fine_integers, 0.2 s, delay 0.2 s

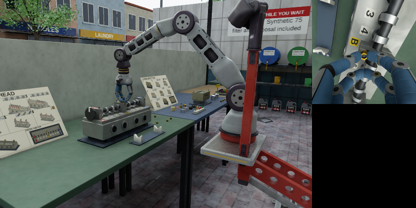R 908 83 197, 2 -7 -100, 94 34 0, 7, tips 18 -11 146, 18 12 146, -18 4 145, -18 -5 145. Base. Camera 57 1088 441, 53 -83 -20, -84 -54 2
90811,8307,19652,17786,25221,-666,661,1823,-1081,14622,1842,1180,14559,-1842,449,14540,-1842,-514,14518,0,0,0

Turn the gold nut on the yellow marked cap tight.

89244,8654,19659,27864,13876,-1008,0,1845,1371,13244,1842,-2020,12692,-1842,-2569,12513,-1842,2503,12497,2,15,-1
